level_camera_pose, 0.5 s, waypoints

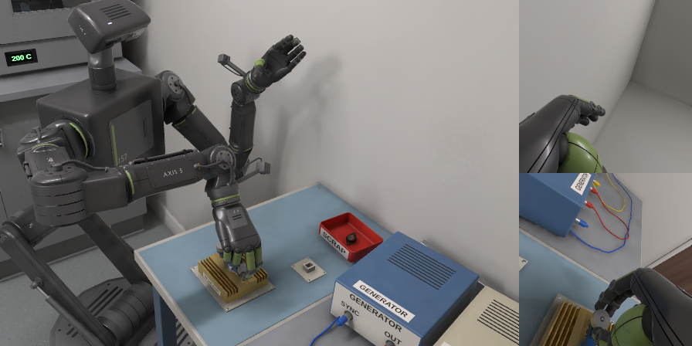R 4 687 752, 0 100 0, 49 0 -87, 17, tips 14 30 124, 25 62 125, 7 62 126, -10 43 56, -22 42 51. L 53 364 1109, 3 -33 -94, -67 69 -26, 96, tips 15 12 123, 21 -106 124, 4 -106 125, -13 -107 122, -28 -104 102. Base. Camera 756, 3 52 85, 100 -5 0
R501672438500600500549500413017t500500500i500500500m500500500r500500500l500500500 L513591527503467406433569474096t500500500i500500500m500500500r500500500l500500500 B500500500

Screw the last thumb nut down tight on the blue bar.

R501672438500600500539500408003t506519494i498492498m499490496l501499501
